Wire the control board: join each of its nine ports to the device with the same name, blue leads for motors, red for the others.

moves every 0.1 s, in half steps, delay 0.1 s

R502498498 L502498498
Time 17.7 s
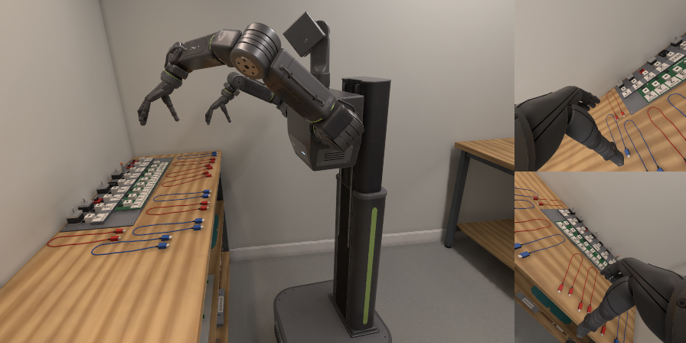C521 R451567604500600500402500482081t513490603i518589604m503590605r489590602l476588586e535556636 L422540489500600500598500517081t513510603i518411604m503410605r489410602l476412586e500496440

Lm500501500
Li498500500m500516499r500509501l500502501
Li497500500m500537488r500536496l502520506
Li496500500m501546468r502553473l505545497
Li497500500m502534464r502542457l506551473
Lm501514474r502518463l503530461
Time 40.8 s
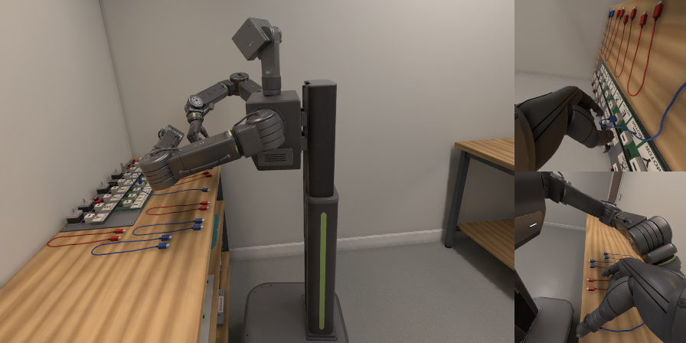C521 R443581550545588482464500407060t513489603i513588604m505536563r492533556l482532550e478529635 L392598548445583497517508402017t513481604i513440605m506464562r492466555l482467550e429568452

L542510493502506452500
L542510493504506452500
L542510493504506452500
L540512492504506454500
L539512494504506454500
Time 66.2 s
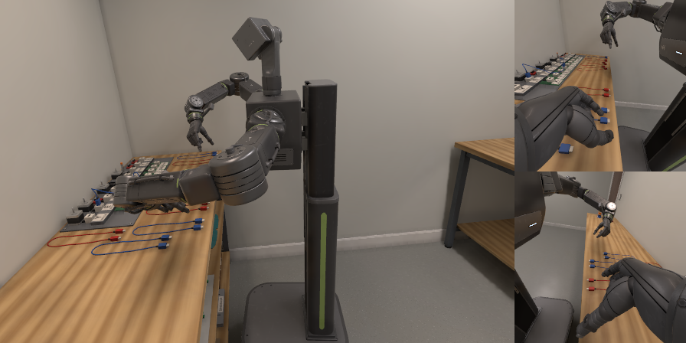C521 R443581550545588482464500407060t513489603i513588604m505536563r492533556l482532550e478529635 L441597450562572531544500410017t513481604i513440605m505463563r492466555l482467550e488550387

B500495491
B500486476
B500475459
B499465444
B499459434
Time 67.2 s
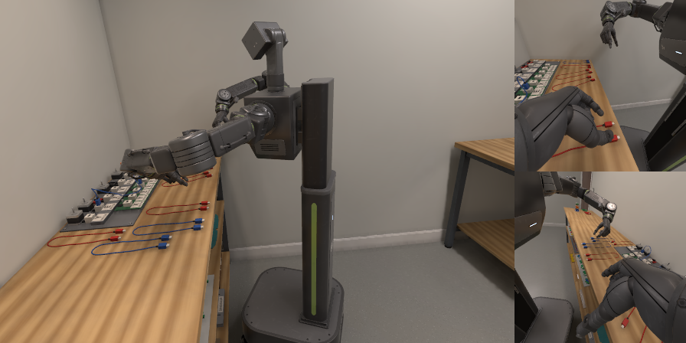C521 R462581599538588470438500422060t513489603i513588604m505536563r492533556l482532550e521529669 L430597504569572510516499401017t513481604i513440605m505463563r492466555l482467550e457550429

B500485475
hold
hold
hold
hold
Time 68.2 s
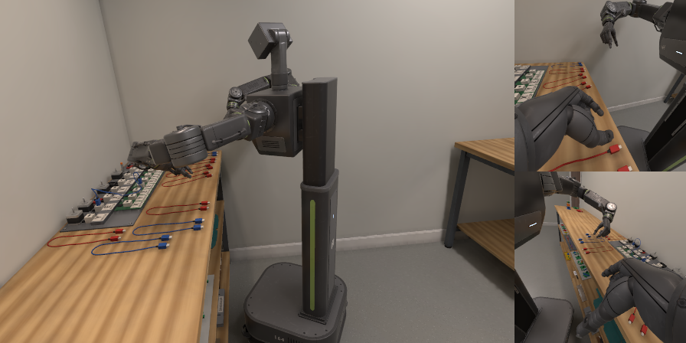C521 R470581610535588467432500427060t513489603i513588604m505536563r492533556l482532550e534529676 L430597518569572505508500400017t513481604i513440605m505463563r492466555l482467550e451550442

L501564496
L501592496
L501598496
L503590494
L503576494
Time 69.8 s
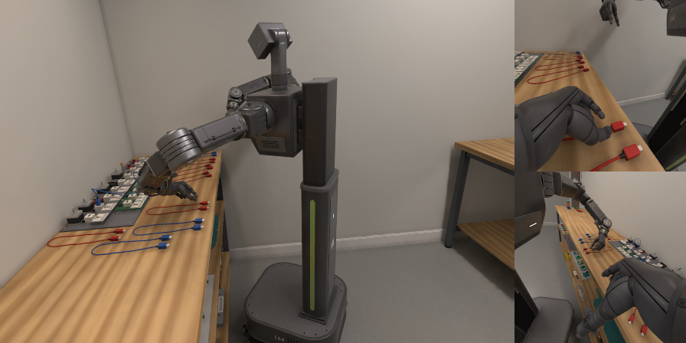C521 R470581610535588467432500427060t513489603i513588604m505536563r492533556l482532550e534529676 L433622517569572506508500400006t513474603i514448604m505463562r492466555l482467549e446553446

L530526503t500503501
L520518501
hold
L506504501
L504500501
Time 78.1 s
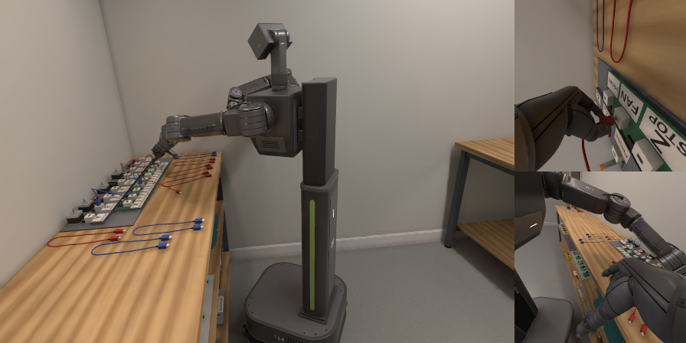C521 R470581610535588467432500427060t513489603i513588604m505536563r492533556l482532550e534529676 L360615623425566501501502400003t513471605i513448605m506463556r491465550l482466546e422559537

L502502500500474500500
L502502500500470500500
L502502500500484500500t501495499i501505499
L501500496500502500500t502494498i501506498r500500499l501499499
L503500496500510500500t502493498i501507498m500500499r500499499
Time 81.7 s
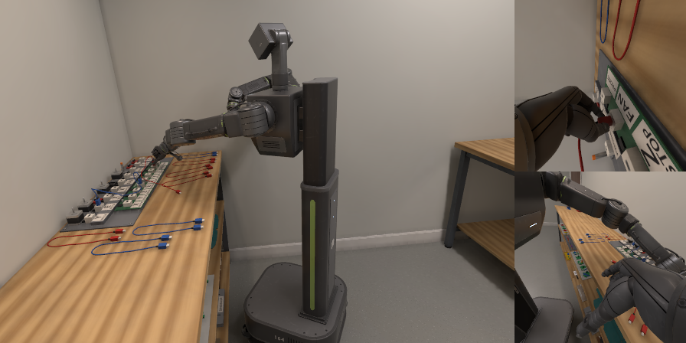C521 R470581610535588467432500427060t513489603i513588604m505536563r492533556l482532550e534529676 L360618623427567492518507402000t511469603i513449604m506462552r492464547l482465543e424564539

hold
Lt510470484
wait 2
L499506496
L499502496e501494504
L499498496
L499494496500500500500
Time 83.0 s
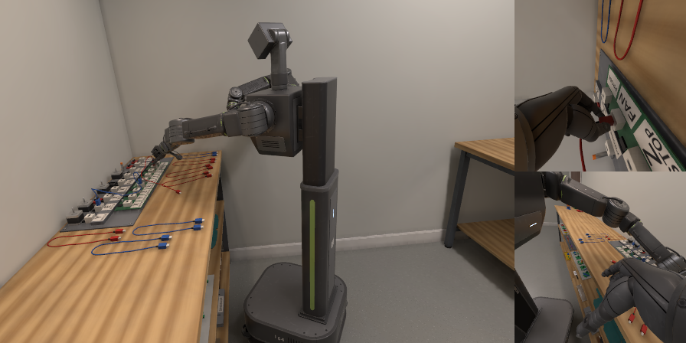C521 R470581610535588467432500427060t513489603i513588604m505536563r492533556l482532550e534529676 L360618623427568492518507402001t514469604i513449604m506462552r492464547l482465543e424562539

R525516557492538499500t500511501i500488501 Lt500501500i500499500
R531518568490544498500t500512500i500489500e607554504 L505494497t500501500i500499500
R533520572490548498500t500511500i500490500e614566497 L523478498t500501500i500499500
R534520575490548498500t500512500i500489500 L543458497t500502500i500499500
R534520575490550498500t500513500i500489500 L561438488t500506500i500496500m500500502r500501501l500500501
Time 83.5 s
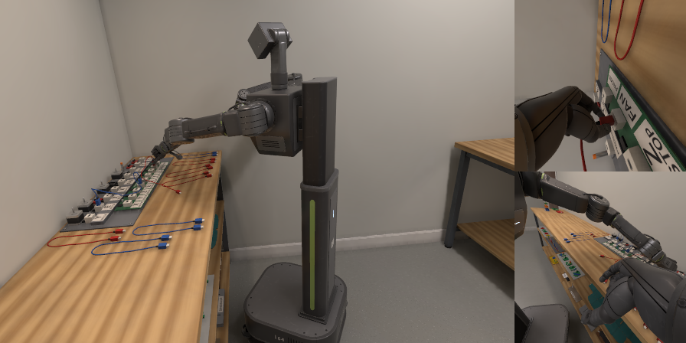C521 R474584621526585455417497445038t513504604i513572606m505536563r492533556l482532550e551537677 L360617623427568491519507402005t513471604i513446605m506462552r492464547l482465543e424562539

R534520575490550498500t500511500i500489500 L571426473t500507500i500495500m500501505r500500503l500501503
R534522577490550498500t500509500i500494500e598606460 L577416450500500498500i500497500r500501504
R534520577492550499500t500502500i500493499r500500499e587602452 L583410431499502494500m500500505r500503504l500501504e470432410
R534520577492550497500t501517496i502479494m500500498r500500498l500501499 L587418417499504484500m500500505r500502503l500501503e478428401
R536520575490550496500t500502500i500499500m501500500r500501500l500501500 L590430412498506473500r500501504l501501503e484430402
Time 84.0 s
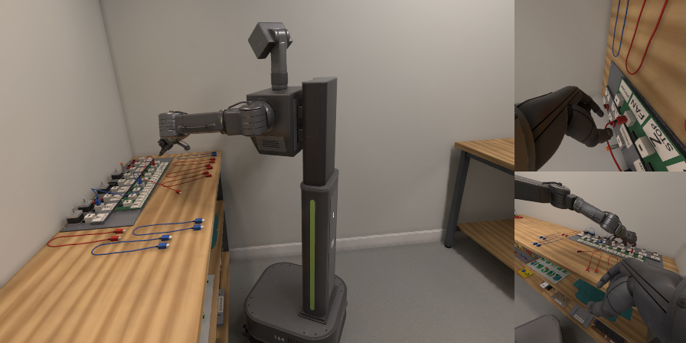C521 R480588636509581443403494477016t513519605i513558606m505536563r492533556l482532550e572557670 L374603617428568492518508402013t513478604i513442605m506463558r492465551l482466546e418552526

R536522575490550496500r500500501 L587450415498508463500
R536522575490550498500m500500501r500500501l500500501 L582462420497510457500m499500501
R534522577492550499500 L579472426498512453500l500500501
R534520577492550499500e540554444 L577476428498512451500m500500501
R534520575490550496500e533550447 L577478428498512449500
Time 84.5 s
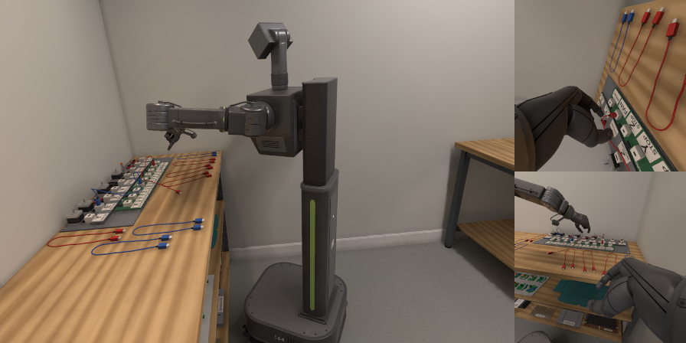C521 R486592651489577437401495511013t513521605i513557606m505536563r492534556l482533550e585571659 L391593602444583495514503401013t513479604i513442605m505463562r492466555l482468550e416541507

R535520573490550496500e529542450 L575476429498512449500
R533520570490548498500e525528458 L575478429498512449500
R532518564492544499500 L575478429498512451500
R527514555494536499500 L577480430498512451500
R521510542496530499500 L577478430498512451500
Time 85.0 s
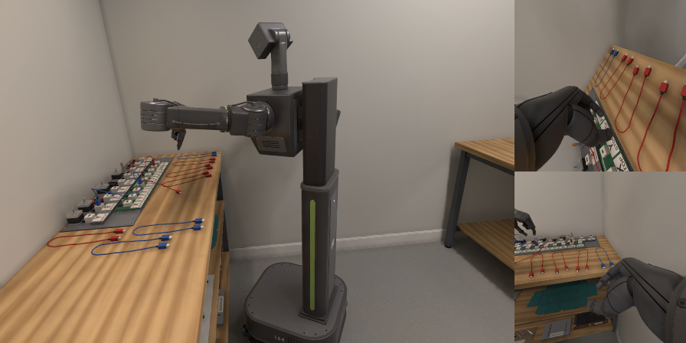C521 R492596666469573439410498544013t513521605i513557606m505536563r492534556l482533550e591579649 L407590588473596497506499400013t513479604i513442605m506463562r492466555l482468550e418538492

R514506527 L575480429498512451500e519506434
R506504513498510500500 L575480429498512449500e521510437
L575480429498512449500e522510439
L574480431498512449500
L574480431500512451500
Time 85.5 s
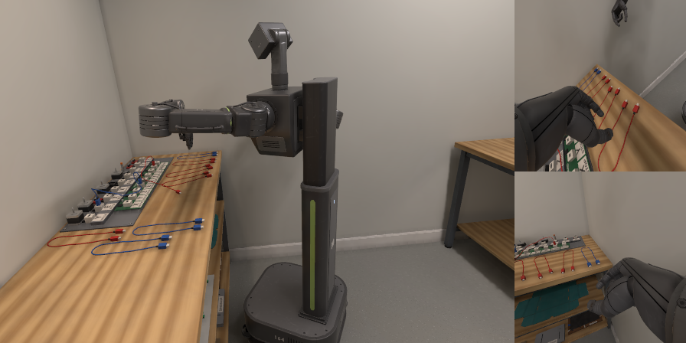C521 R494598672461571442417500555013t513521605i513557606m505536563r492534556l482533550e593580646 L424586573509600497497497400013t513479604i513442605m506463562r492466555l482467550e423540476

L574482431500512451500
L572484435500512453500
L565484440499512457500
R502498498 L555488450498510463500
L543490461499508469500
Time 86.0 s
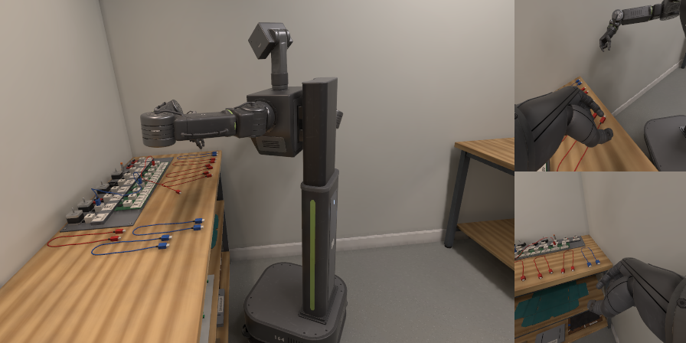C521 R494598672461571442417500555013t513521605i513557606m505536563r492534556l482533550e593580646 L437582561535593495489499401013t513479604i513442605m506463562r492466555l482467550e427544467

L529494474
hold
hold
L503498496
hold
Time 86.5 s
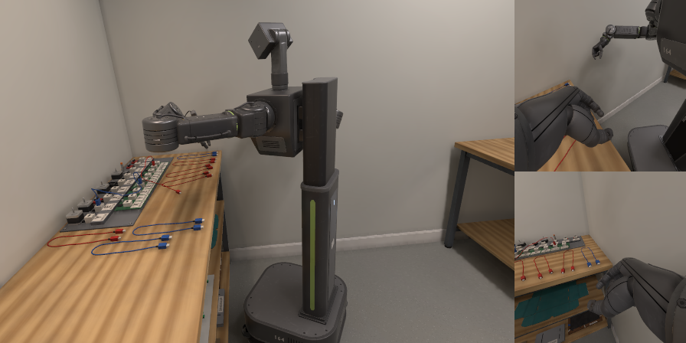C521 R494597672461572442417500555013t513521605i513557606m505536563r492534556l482533550e593580646 L443581556547588493485500401013t513479604i513442605m506463562r492466555l482467550e429546464

hold
B500500504
B500499516
B501498534
B501496551
B501495562
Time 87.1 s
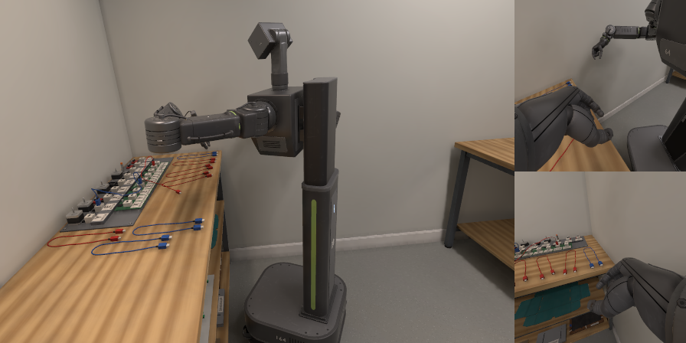C521 R489598670464571440414500551013t513521605i513557606m505536563r492534556l482533550e589580649 L443581553548588495489500401013t513479604i513442605m506463562r492466555l482467550e433546459

B501495568
B501495568
B501496562
B501497551
B501498535
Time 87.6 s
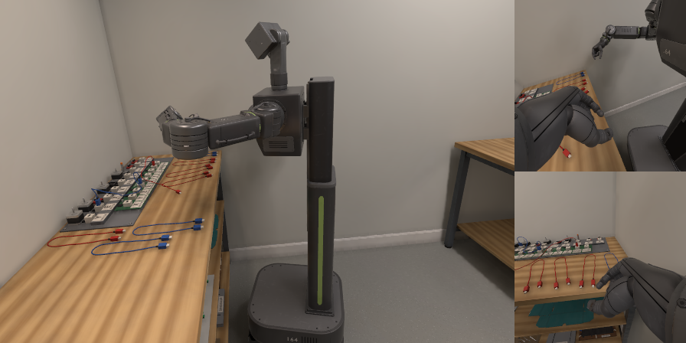C521 R460598659480572433404500529013t513521605i513557606m505536563r492534556l482533550e560580663 L445581533547588507514500401013t513479604i513442605m506463562r492466555l482467550e460546439

B500499517
B500499512
B500498522
B499496541
B499496556
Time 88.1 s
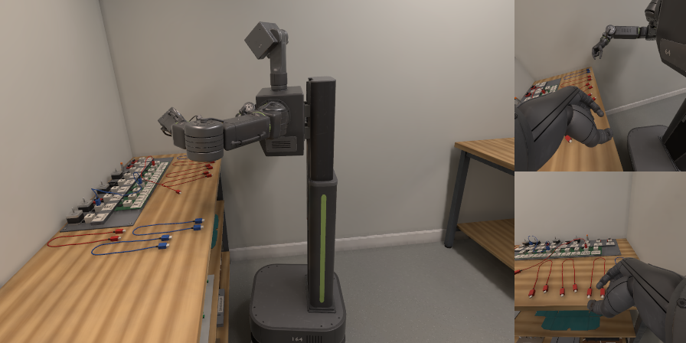C521 R451598653486572432402500520013t513521605i513557606m505536563r492534556l482533550e550580666 L447581527547588511523500403013t513479604i513442605m506463562r492466555l482467550e470546435

B499495566
B500495568
B500495564
B500496555
B499497541
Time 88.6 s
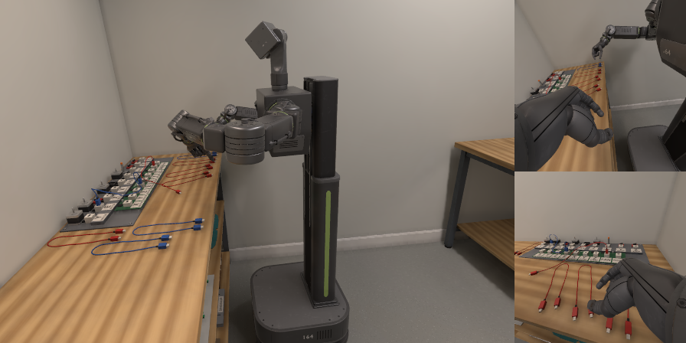C521 R430598635501572430400500498013t513521605i513557606m505536563r492534556l482533550e524580670 L454581511543588521544500410013t513479604i513442605m506463562r492466555l482468550e497546426

B500498522
B500499512
B499499518
B498498536
B497497553
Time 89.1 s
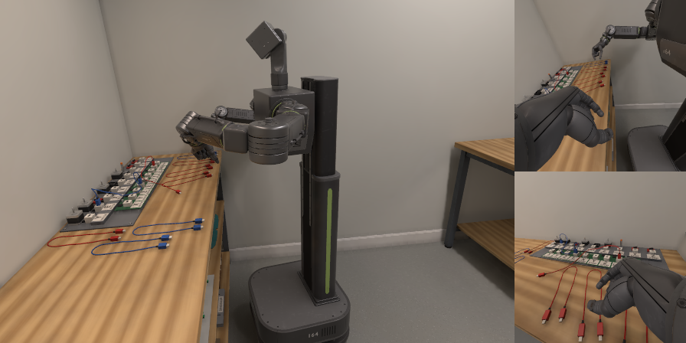C521 R423598626508571431401500489013t513521605i513557606m505536563r492534556l482533550e514580670 L458581505541588525552500414013t513479604i513442605m506463562r492466555l482467550e509546424

B497496564
B497495568
B497495566
B497496558
B498498544
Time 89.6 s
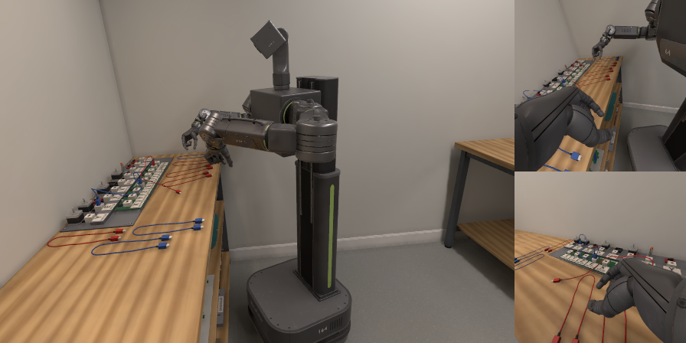C521 R412597605522572434405500469013t513521605i513557606m505536563r492534556l482533550e494580666 L471581493535588532568500427013t513479604i513442605m506463562r492466555l482467550e534546424

B499499526
B499499513
B499499516
B499498531
B498497549
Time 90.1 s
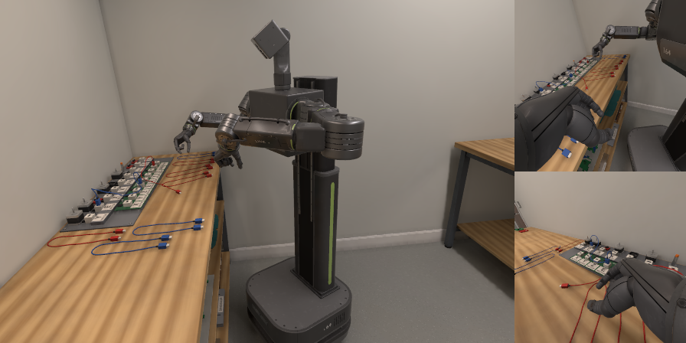C521 R408598594528572436408500460013t513521605i513557606m505536563r492534556l482533550e483580663 L478581488532588536575500434013t513479604i513442605m506463562r492466555l482467550e548546426

B498496561
B498496568
B498496568
B497496561
B498497549
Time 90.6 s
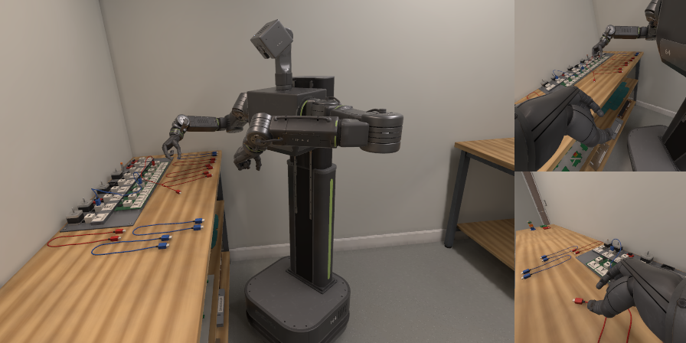C521 R403598569541572443419500441013t513521605i513557606m505536563r492534556l482533550e462580652 L493581480523588542587500451013t513479604i513442605m506463562r492466555l482467550e575546434

B499498533
B500499516
hold
hold
hold
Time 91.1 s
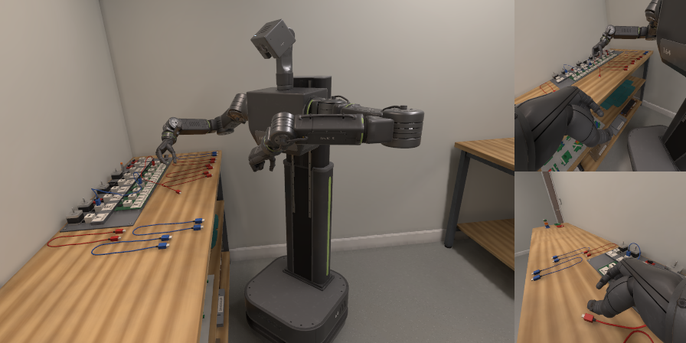C521 R402598556547572448425500433013t513521605i513557606m505536563r492534556l482533550e452580645 L501581478519588544592500461013t513479604i513442605m506463562r492466555l482468550e587546440

hold
hold
hold
R500530500
R500562500
R500590500
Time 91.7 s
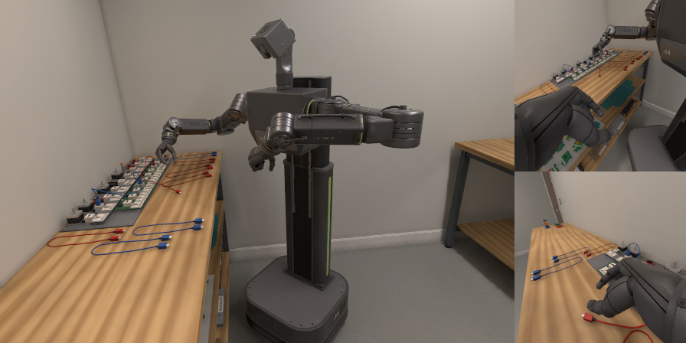C521 R402598556547572448425500433013t513521605i513557606m505536563r492534556l482533550e453581645 L501581478519588544592500460013t513479604i513442605m506463562r492466555l482467550e587546440

R500598500
R500590498502502502500
R500576500e505516493
R502550500
hold
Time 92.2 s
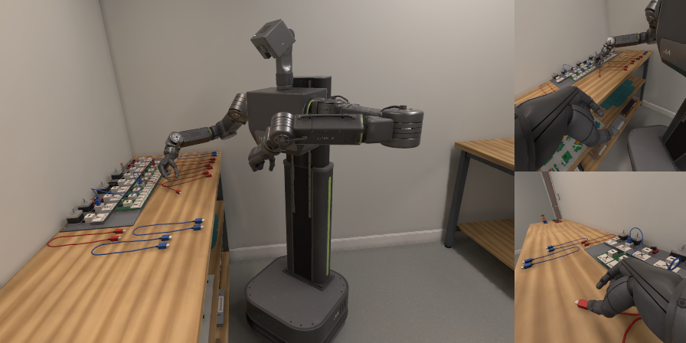C521 R402616556546572448425500434013t513521605i513557606m505536563r492534556l482533550e455586644 L501581478519588544592500460013t513479604i513442605m506463562r492466555l482467550e587546440

hold
hold
hold
R511516486500496500500
R519534473498494500500
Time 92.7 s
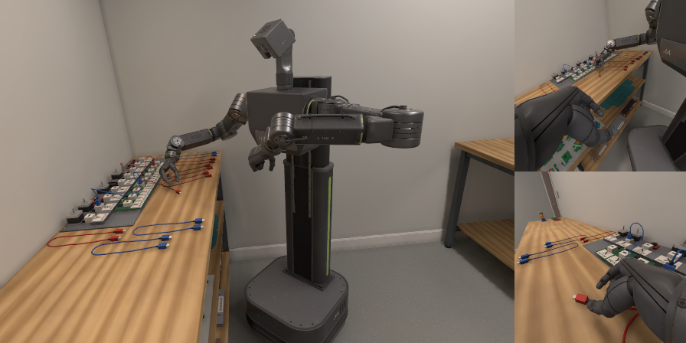C521 R402620556546572448425500434013t513521605i513557606m505536563r492534556l482533550e455586643 L501581478519588544592500460013t513479604i513442605m506463562r492466555l482467550e587546440

R524544465
R523540469500496500500
R517528481
R512516490
hold
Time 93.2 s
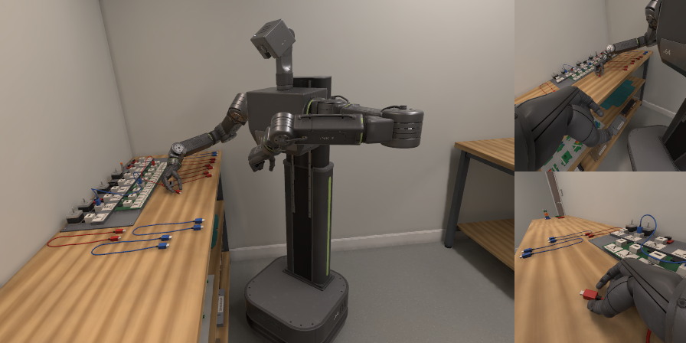C521 R406627550548572449427500432013t513521605i513557606m505536563r492534556l482533550e454588641 L501581478519588544592500460013t513479604i513442605m506463562r492466555l482467550e587546440

hold
hold
R506500501500502500500t500504500i500497500
R506500501500504500500t500506500i500495500
R506500501t500506500i500494500
Rt499505500i500494500
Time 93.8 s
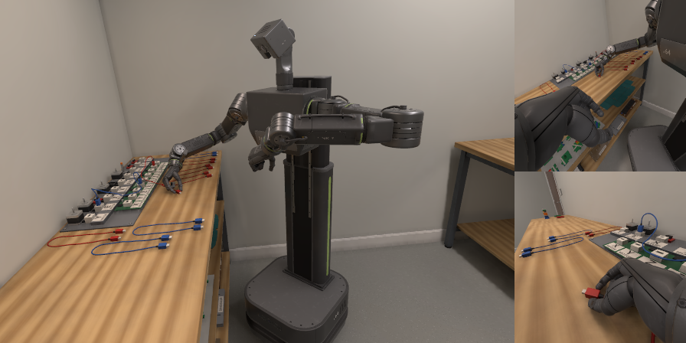C521 R406627550547572449426500432007t513525605i513554606m505536563r492534556l482533550e454589641 L501581478519588544592500460013t513479604i513442605m506463562r492466555l482467550e587546440

Rt499505500i500494500
Rt500502499i501497499
Rt500507497i501493497m500500499r500500499l500500499
R502496500t500509497i501491497m500500497r500500497l501500498
R502476500t500506498i500495498
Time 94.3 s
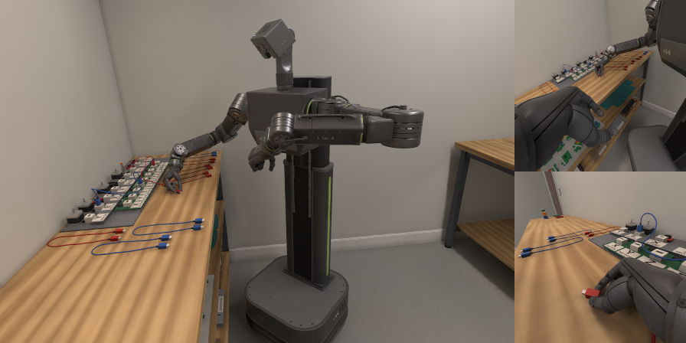C521 R407627550547572449426500433003t513527604i513550605m505536562r492534555l482533550e455589642 L501581478519588544592500460013t513479604i513442605m506463562r492466555l482467550e587546440

R502452500i501496499m500500497r500500497l501500498
R502436500t501505499m500500497l500500498
R504434501e492474513
R504452501t501506499i501494498m500500498r500501498l500501498
Rt501507498i501493498
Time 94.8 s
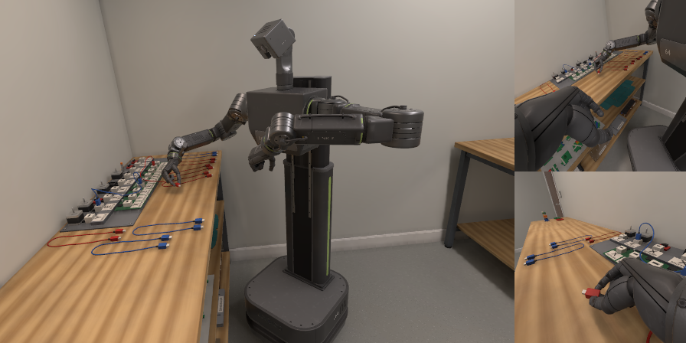C521 R407618550546572449426500433004t513528604i513551606m505537558r492534552l482533547e454586643 L501581478519588544592500460013t513479604i513442605m506463562r492466555l482467550e587546440

R502488500t500505499i500495499
hold
hold
Ri501495498
R495492503501498506500
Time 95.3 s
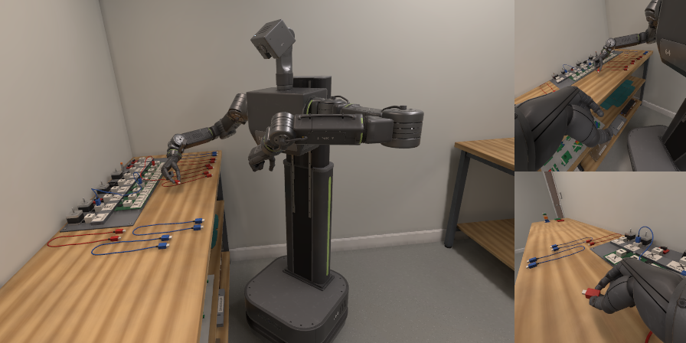C521 R407616550547572449426500433004t513528605i513551606m505537557r492534550l482534545e453584644 L501581478519588544592500460013t513479604i513442605m506463562r492466555l482467550e587546440

R482478509506492515500
R469464513510486528500
R459452517514482537500
R453448516515480541500
R452444518517480543500
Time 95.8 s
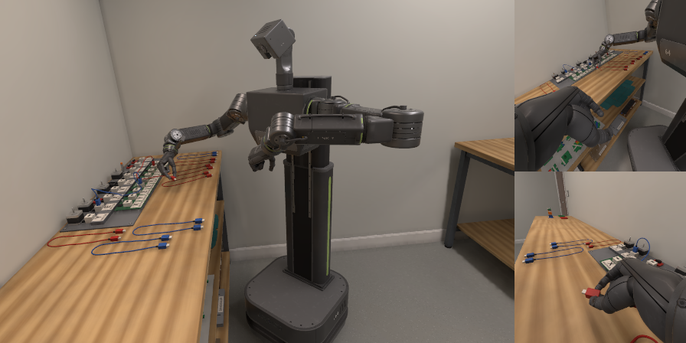C521 R400610553537582457433492427004t513528605i513551605m505537557r492534550l482534545e450581644 L501581478519588544592500460013t513479604i513442605m506463562r492466555l482467550e587546440

R452444518517480545500
R452444520517480545500
R450446520515480545500
R448452522517480545500
R446458521517480545500t501505499
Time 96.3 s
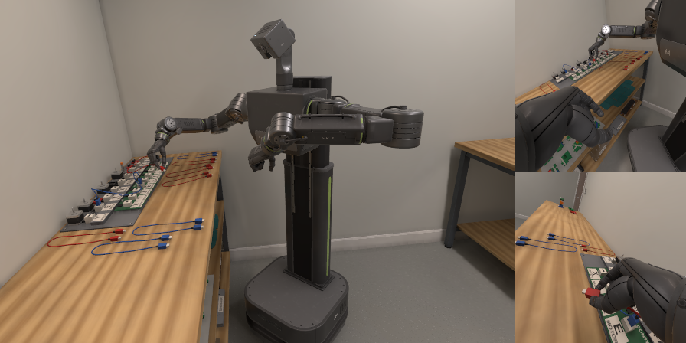C521 R391601556517594470446483418004t513528605i513551605m505537557r492534550l482534545e445578643 L501581478519588544592500460013t513479604i513442605m506463562r492466555l482467550e587546440

R443464523517480545500e475476494
R439472524517480545500e477476494
R437478526517480545500t501506498
R435488528517478545500t501507498i500494499
R430494529517478545500t501508497i501493498m500501499r500501499
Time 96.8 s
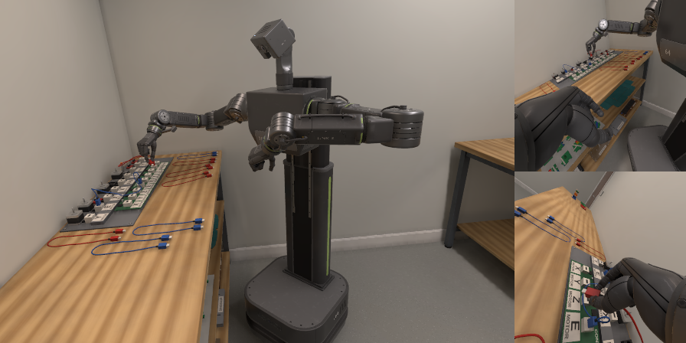C521 R377595561491598481464479409003t513528605i513551605m505537557r492534550l482534545e440574641 L501581478519588544592500460013t513479604i513442605m506463562r492466555l482467550e587546440

R428500531517480545500i501491497m500501498l500500499
R424508532517480545500t501509497i502490496r500501498l500500498
R422514532517480545500t501510497i502489497m500500498
R419518533517480545500i502490497m500500498r500501498l500501499
R419520535517480545500l500501499e482490489
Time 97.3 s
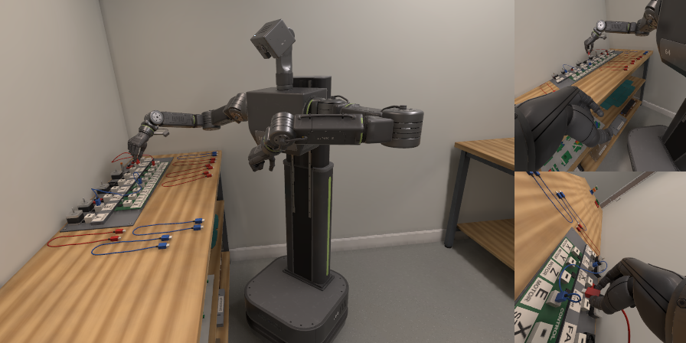C521 R360596568461591489486483402003t514528604i514550606m505538554r492536548l482535543e436572639 L501581478519588544592500460013t513479604i513442605m506463562r492466555l482467550e587546440

R419520535517480545500
R419522535517480545500
R421526534517482545500
R430536529516484539500
R445550523511486532500
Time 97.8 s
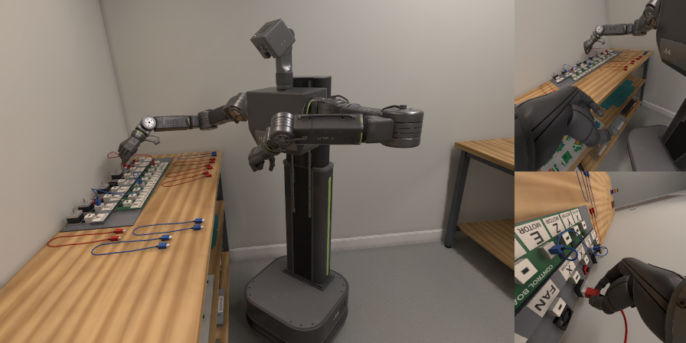C521 R342601575437577492504492400003t514528604i514550606m505538553r492536547l482535543e432572636 L501581478519588544592500460013t513479604i513442605m506463562r492466555l482468550e587545440

R463560516509490522500
R482564509e496516489
R495554503
R502536502t501509497i501492497
Rt500506498i500495498
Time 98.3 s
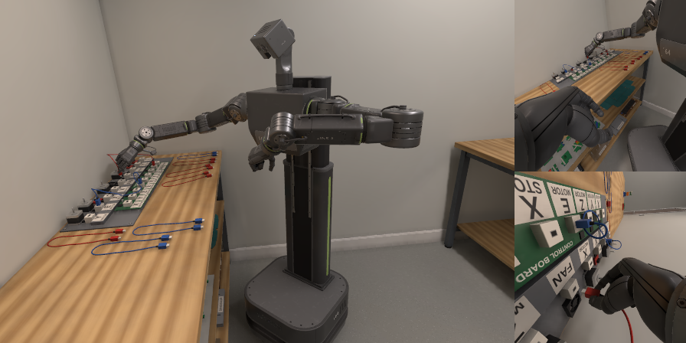C521 R337612577430571491509497400003t514528604i514550606m505538553r492536547l482535543e431574634 L501581478519588544592500460013t513479604i513442605m506463562r492466555l482467550e587546440

R502506500t501505499i500496499m500500502r500499501l500499501
Rt500504499r500499502l501499502
Rm500499503
Rr500500502l500499502
hold
hold
